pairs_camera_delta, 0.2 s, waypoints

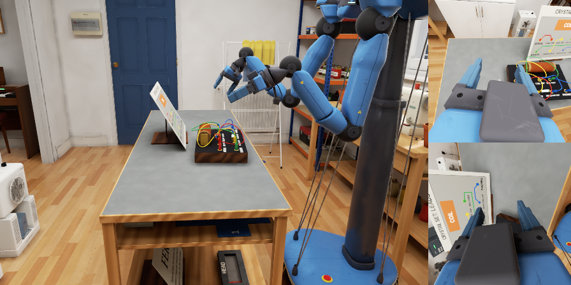R 43 -286 1717, -54 73 42, 83 38 40, 75. L 69 -166 1154, -87 43 26, 16 -26 95, 75. Base. Camera 493, 1 -95 -31

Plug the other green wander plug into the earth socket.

R: position x=+10 y=-14 z=+34 rotation rx=+0.3 ry=+0.6 rz=+0.4 | L: position x=+0 y=+0 z=+0 rotation rx=-0.1 ry=-0.2 rz=-0.4 | base forward=+0 left=+0 turn_left=+0.0
